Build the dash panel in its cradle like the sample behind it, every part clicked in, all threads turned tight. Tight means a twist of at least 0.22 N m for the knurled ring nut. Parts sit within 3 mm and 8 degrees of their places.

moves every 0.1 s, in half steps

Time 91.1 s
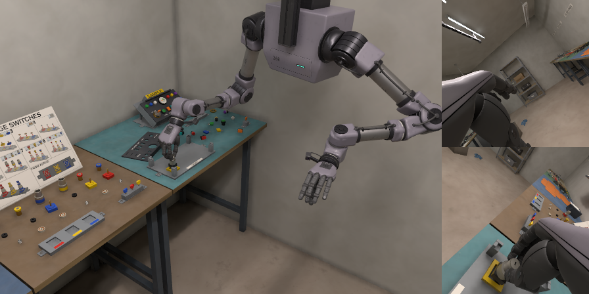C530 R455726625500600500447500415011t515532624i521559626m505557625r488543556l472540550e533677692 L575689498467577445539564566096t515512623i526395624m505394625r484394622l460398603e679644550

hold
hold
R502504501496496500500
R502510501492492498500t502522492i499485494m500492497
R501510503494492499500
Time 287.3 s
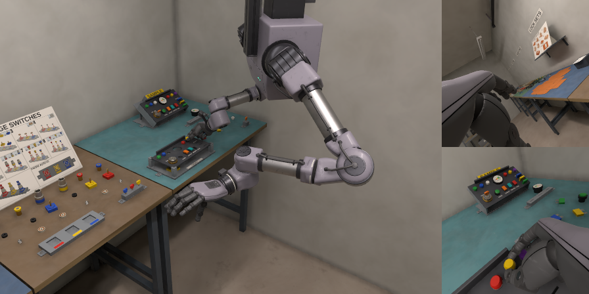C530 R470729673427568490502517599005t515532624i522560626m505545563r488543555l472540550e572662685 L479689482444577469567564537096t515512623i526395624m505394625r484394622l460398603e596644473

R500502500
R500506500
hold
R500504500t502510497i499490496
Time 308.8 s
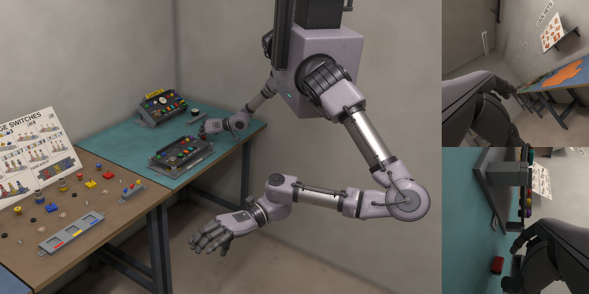C530 R488737700454557568413483455023t515520624i523573625m505543574r489540566l473537559e577647672 L498689445444577469567564537096t515512623i526395624m505394625r484394622l460398603e614644436

R500534500501500498500t500505500i500496500
R500522500
Rt500504500i500496500
R500502500t500504500i500496500
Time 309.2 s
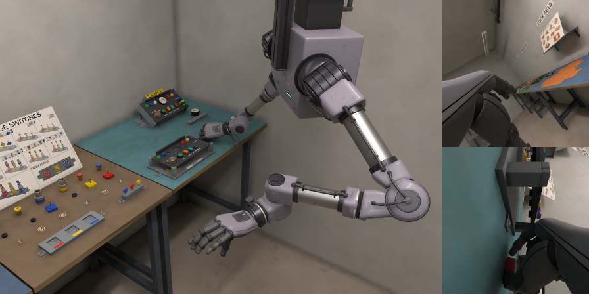C530 R488742700454557568412483455016t516525624i522569625m505543574r489540566l473537559e575651669 L498689445444577469567564537096t515512623i526395624m505394625r484394622l460398603e614644436

R500500500i500496500
Rt500501500i500499500
Rt500507498i499493498m500500499r500500499l500500499
Rt500502500i500498500m500500501r500500501l500500501
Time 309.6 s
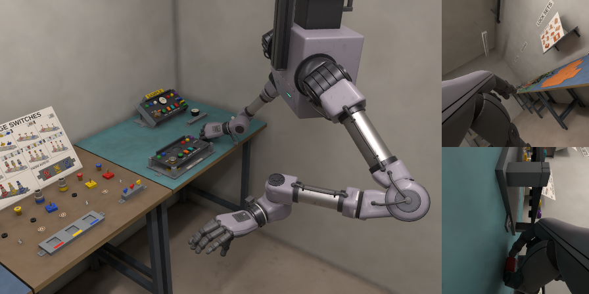C530 R488742700454557568412483455010t515529624i522564625m505543573r489540566l473537559e575651669 L498689445444577469567564537096t515512623i526395624m505394625r484394622l460398603e614644436

Rt500503501i500497501r500500501
Rt500503500i500498500m500501500r500501500l500501500
Rt501510497i499491497m500500497r500500497l500500498
Rt502516494i499486494
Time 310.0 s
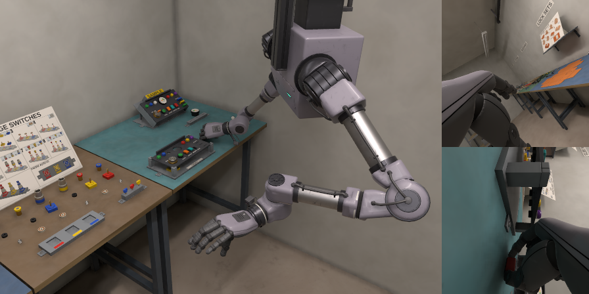C530 R488742700454557568412483455009t515530624i522564625m505544572r489540565l473538558e575651669 L498689445444577469567564537096t515512623i526395624m505394625r484394622l460398603e614644436

Rt502514495m500500497r500500497l500500497
Rt503516496i499484495m500500497r500500497
Rm500500497r500500497l500500498
Rt503516496m500500497r500500497l500500498
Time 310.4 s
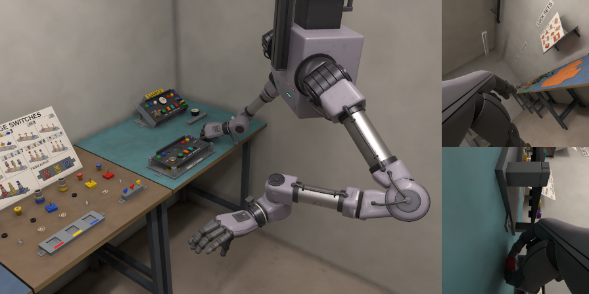C530 R488742700454557568412483455008t514530624i522563625m505544569r489540561l473538556e575651669 L498689445444577469567564537096t515512623i526395624m505394625r484394622l460398603e614644436

Rm500500497r500500497l500500498
R500494500
R500486500m500500497r500501497l500501498
R500476500
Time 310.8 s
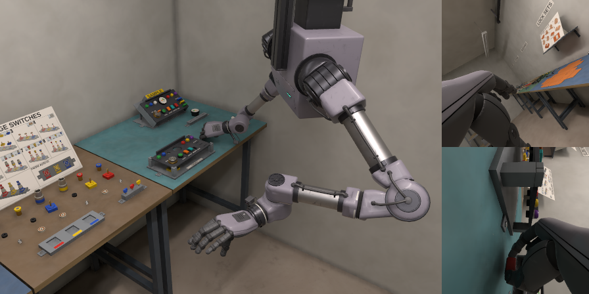C530 R488741700454557568412483455008t514530624i522563625m505544566r488540558l473538554e575650670 L498689445444577469567564537096t515512623i526395624m505394625r484394622l460398603e614644436

R500466500
R500454500t504516495m500501498r500501499l500501498
R499444502498502499500
R496448498493508497500
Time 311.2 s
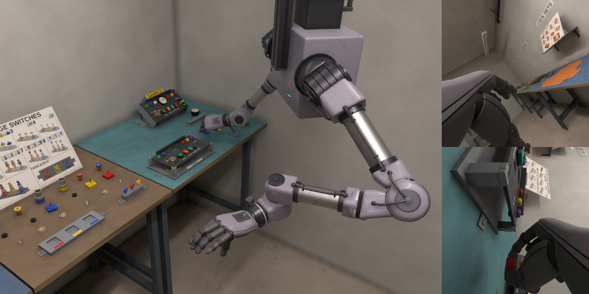C530 R488732700455558568412484455008t514530624i522563625m505544563r488542556l472539551e578642675 L498689445444577469567564537096t515512623i526395624m505394625r484394622l460398603e614644436

R494456493486516492500
R493468486479520488500
R494478484476522489500
R492482483476524489500
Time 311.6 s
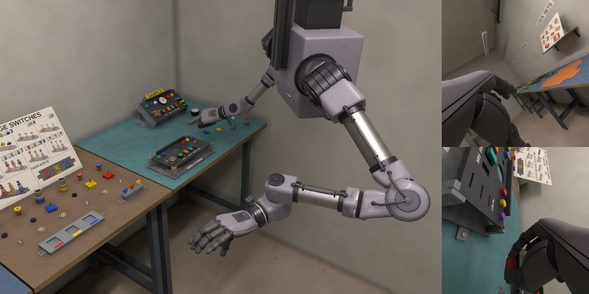C530 R487724697471572563405486472008t515530624i522563625m505545563r488542556l472540551e579634680 L498689445444577469567564537096t515512623i526395624m505394625r484394622l460398603e614644436

R491484481474526490500
R490486478476524491500
R491488476475524493500
R492490470472524494500
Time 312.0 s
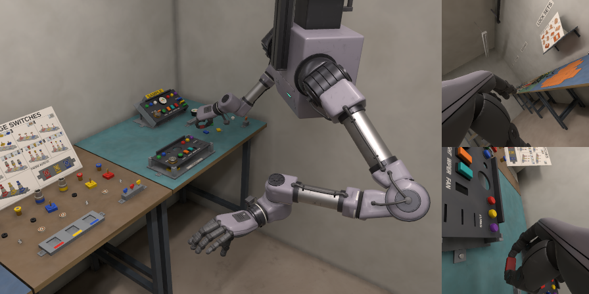C530 R485722691486585551401489492008t515530624i522563625m505545563r488542556l472540551e579633681 L498689445444577469567564537096t515512623i526395624m505394625r484394622l460398603e614644436

R490492469474524495500
R489494466474524495500
R492498465473524496500
R492498465472524498500
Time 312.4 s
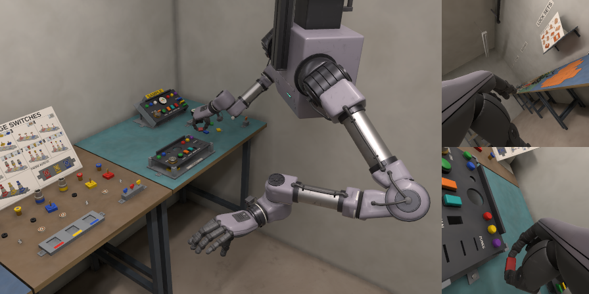C530 R484721684496593536401492509008t515530624i522563625m505545563r488542556l472540551e578635680 L498689445444577469567564537096t515512623i526395624m505394625r484394622l460398603e614644436

R492498465472522498500
R491498467473522501500
R491498467472524503500
R492500465474524504500
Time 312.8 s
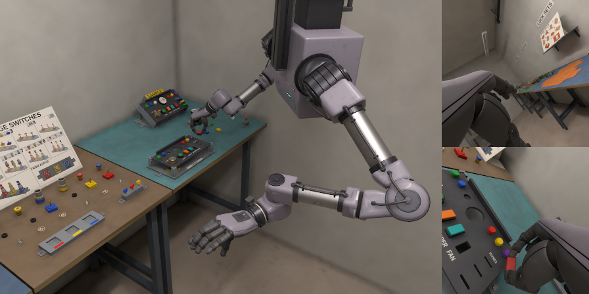C530 R482721675500599514405496530008t515530624i522563625m505545563r488542556l472540551e577637679 L498689445444577469567564537096t515512623i526395624m505394625r484394622l460398603e614644436

R492500465474524504500
R492502465473524505500
R493504468473522507500
R494504469473522510500
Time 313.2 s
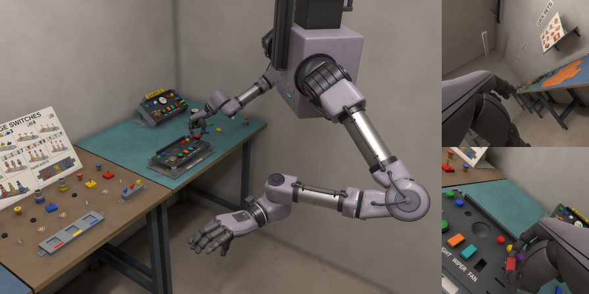C530 R480721667497600494411500546008t515530624i522563625m505545563r488542556l472540551e578641676 L498689445444577469567564537096t515512623i526395624m505394625r484394622l460398603e614644436

R496504474475522511500
R497506477475524511500t505516495i499484494r500501500l500501500
R498508481475524511500
R497510483474522513500
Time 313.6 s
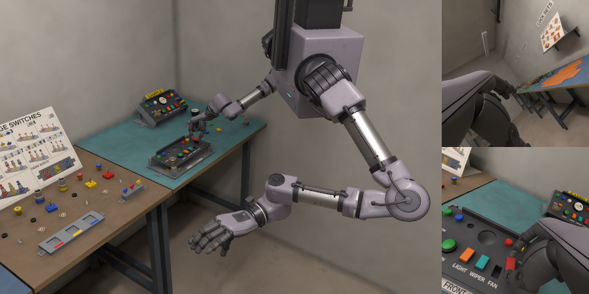C530 R479723661486596477421503561008t516530624i522563625m505545563r488543556l472540551e580645673 L498689445444577469567564537096t515512623i526395624m505394625r484394622l460398603e614644436

R498512486475522515500
R501516487478522514500
R502520490481520513500
R501514494489512510500
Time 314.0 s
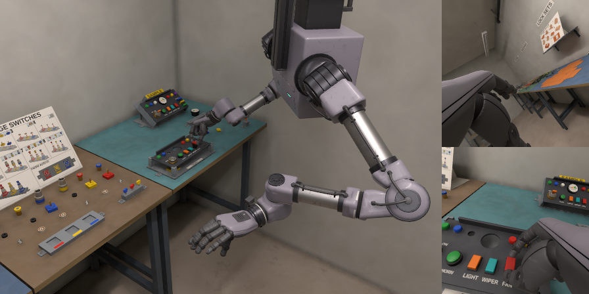C530 R479726658472590465430506572008t516530624i522563625m505545563r488543556l472540551e584649668 L498689445444577469567564537096t515512623i526395624m505394625r484394622l460398603e614644436

hold
hold
hold
hold
R501502503499502502500
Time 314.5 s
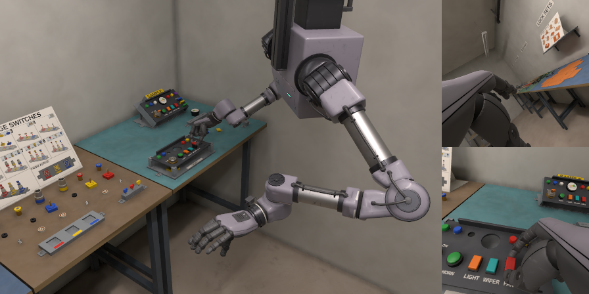C530 R479726658471589465431506572008t516530624i522563625m505545563r488543556l472540551e585650667 L498689445444577469567564537096t515512623i526395624m505394625r484394622l460398603e614644436

R501504503496502505500
R501506503
R500506500t502516495
R500508500
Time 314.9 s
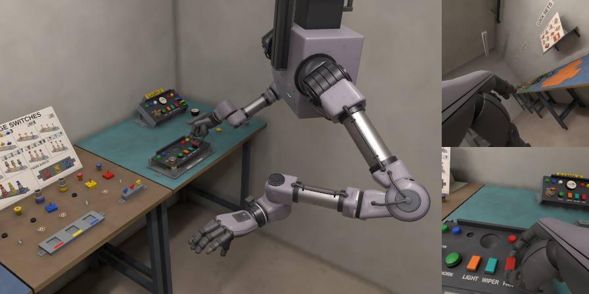C530 R479727659469588464431506572008t516530624i522563625m505545563r488543556l472540551e585651666 L498689445444577469567564537096t515512623i526395624m505394625r484394622l460398603e614644436

R500508500
R500506500
hold
hold
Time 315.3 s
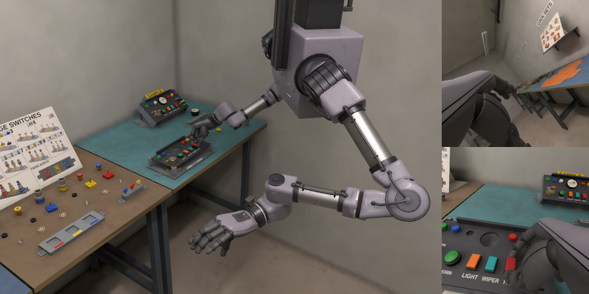C530 R479728659469588464431506572008t515530624i522563625m505545563r488543556l472540551e585652665 L498689445444577469567564537096t515512623i526395624m505394625r484394622l460398603e614644436

hold
R500506500
R500512500
R500510500
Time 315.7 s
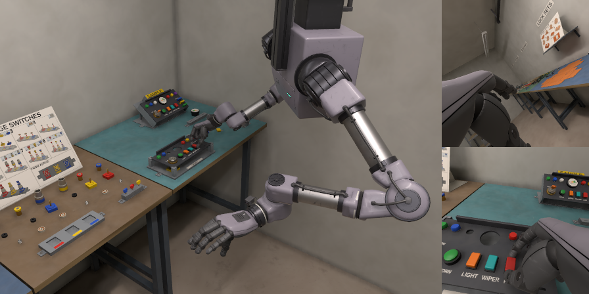C530 R479730658469588464431505572008t515530624i522563625m505545563r488543556l472540551e585653664 L498689445444577469567564537096t515512623i526395624m505394625r484394622l460398603e614644436

Rt502512497i499488496
R501502503t501504499i500496499
Rt500499500i500501500
hold
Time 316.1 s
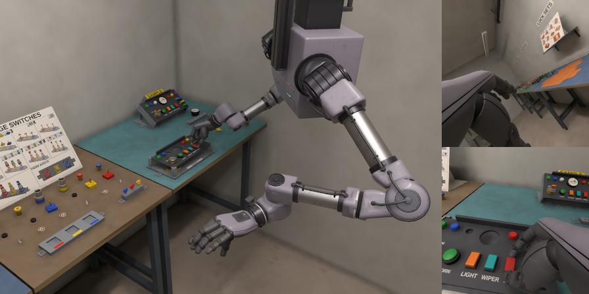C530 R479730659469588464431506572011t516528624i522564625m505545563r488543556l472540551e585653663 L498689445444577469567564537096t515512623i526395624m505394625r484394622l460398603e614644436

Ri500501500
Rt500499500i500501500
Rt499497500i500503500
Rt500493500i501506500m500499503r500499503l500499502
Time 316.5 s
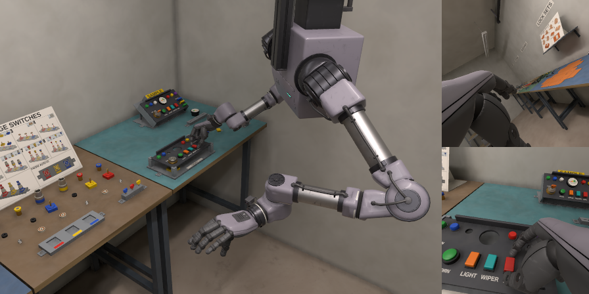C530 R479730659469588464431506572013t516527624i522566625m505545563r488543556l472540551e585653663 L498689445444577469567564537096t515512623i526395624m505394625r484394622l460398603e614644436

Rt499492500m500499507r500499505l500499504
Rt499493500m500498507r500499505l500499504
Rt500498500m500500506r500499505l500499505
Rm500500505r500499505l500499504
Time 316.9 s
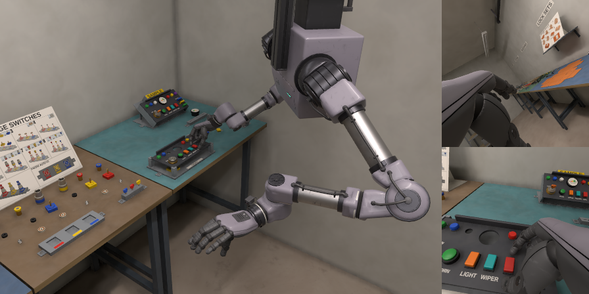C530 R479730659469588464431506572022t515520624i523571625m505543571r489541563l473539557e585653663 L498689445444577469567564537096t515512623i526395624m505394625r484394622l460398603e614644436

Rt500502500r500499504l500499503
Rl500499502
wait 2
R501494498
R501486498
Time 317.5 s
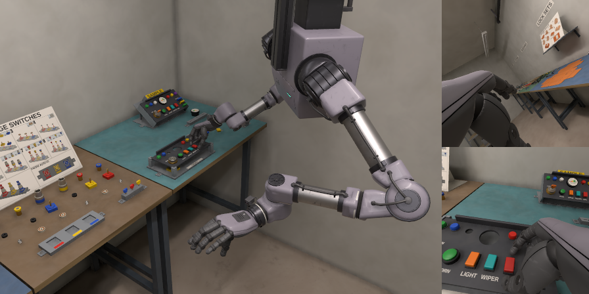C530 R479730658469588464431506572020t515521624i523571625m505543574r489540566l473538559e585653664 L498689445444577469567564537096t515512623i526395624m505394625r484394622l460398603e614644436

R500484500
R496484500499498502500
R477480496501486503500
R460478495505474504500
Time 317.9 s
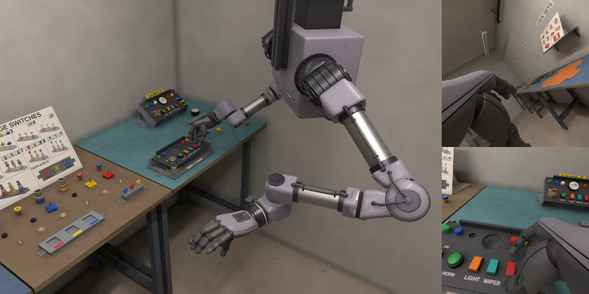C530 R478727658469588463430505571020t515522624i523571625m505543574r489540566l473538559e584650667 L498689445444577469567564537096t515512623i526395624m505394625r484394622l460398603e614644436

R453480501506468505500
R457486507506464505500
R462488516509464509500
R464490525513466510500
